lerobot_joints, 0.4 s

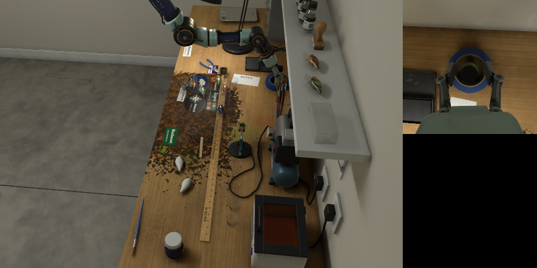R joints -98 25 65 -2 -58 4, -82 608 54, -5 54 -84, 100 9 0, 60. Torso joints 607. Base. Camera 1438 413 1088, -72 -8 -69, -11 99 -1
{"j1.pos": -98.3, "j2.pos": 25.3, "j3.pos": 65.3, "j4.pos": -1.9, "j5.pos": -58.1, "j6.pos": 3.9, "grip.pos": 63, "t1.pos": 607.0, "forward.pos": 0.0, "left.pos": 0.0, "turn_left.pos": 0.0}

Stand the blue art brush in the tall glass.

{"j1.pos": -98.5, "j2.pos": 21.5, "j3.pos": 79.5, "j4.pos": -1.9, "j5.pos": -68.5, "j6.pos": 3.7, "grip.pos": 63, "t1.pos": 607.0, "forward.pos": -0.2, "left.pos": 0.0, "turn_left.pos": 0.0}
